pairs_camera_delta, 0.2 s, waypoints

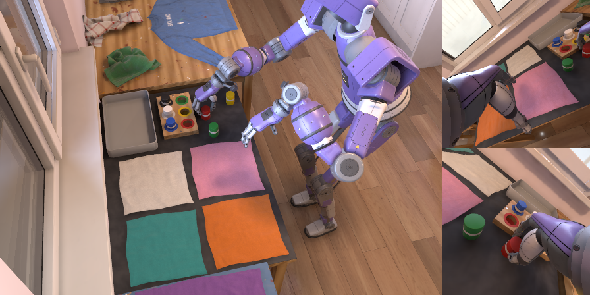R -65 -158 1875, 1 63 78, -96 22 -17, 32, tips 15 23 124, 24 71 125, 6 70 125, -10 40 62. L 138 -43 1585, 1 63 78, 96 -22 17, 96, tips 15 12 123, 21 -106 124, 4 -106 125, -12 -107 122. Base. Camera 1392, -1 -63 -78

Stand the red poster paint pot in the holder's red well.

R: position x=+1 y=+0 z=+0 grip=-14 thumb thumb_x=+0 thumb_y=+7 thumb_z=-2 index index_x=+0 index_y=-3 index_z=-1 middle middle_x=+0 middle_y=-4 middle_z=-1 ring ring_x=+0 ring_y=+0 ring_z=-1 | L: position x=+0 y=+0 z=+0
